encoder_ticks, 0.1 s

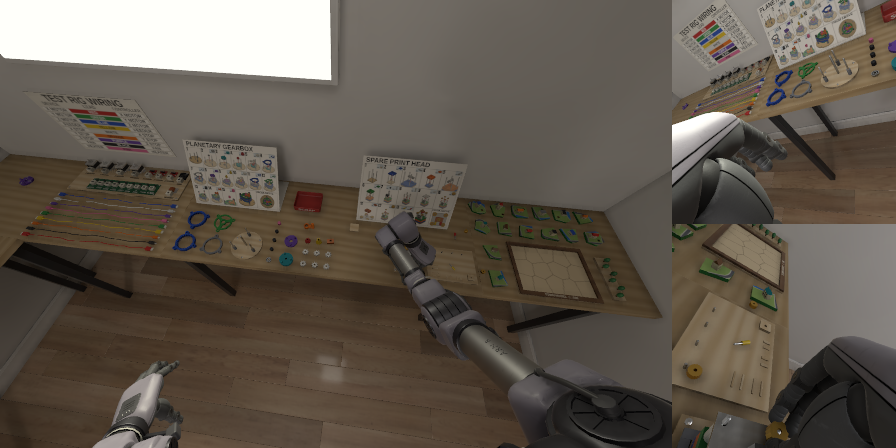R joints 23 14 49 -13 -100 137, 405 -489 104, 0 0 -100, -81 -59 0, 9, tips 14 35 123, 22 60 125, 5 58 125, -12 42 56, -28 40 51. L joints -19 19 133 11 -76 14, 369 320 271, 0 0 -100, -100 0 0, 96, tips 15 12 123, 26 -105 124, 5 -106 125, -16 -106 122, -40 -102 103. Torso joints 762. Base. Head -28 58. Camera 221 -32 961, 47 -25 -85, -47 -88 0
2311,2205,2607,1904,910,3601,9,14,35,123,22,60,125,5,58,125,-12,42,56,-28,40,51,1831,2267,3566,2172,1183,2202,96,15,12,123,26,-105,124,5,-106,125,-16,-106,122,-40,-102,103,762,0,0,2048,1730,2708

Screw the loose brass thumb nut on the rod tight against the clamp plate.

2308,2205,2612,1901,911,3593,0,16,41,122,22,55,123,5,55,124,-12,43,56,-28,40,51,1831,2267,3566,2173,1182,2202,96,15,12,123,26,-105,124,5,-106,125,-16,-106,122,-40,-102,103,762,0,0,2048,1730,2708
